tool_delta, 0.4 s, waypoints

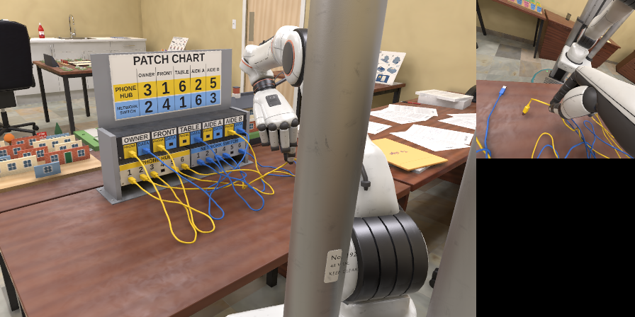R 152 360 977, 20 98 4, 18 1 -98, 0, tips 20 60 177, 23 75 179, 9 64 89, -14 61 80, -31 59 72. Base. Camera 508, 1 36 93, 100 -2 0

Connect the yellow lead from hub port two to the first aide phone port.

R510513522497500511500t503522492i504477491m500499501r499500500l501500500 B500500500
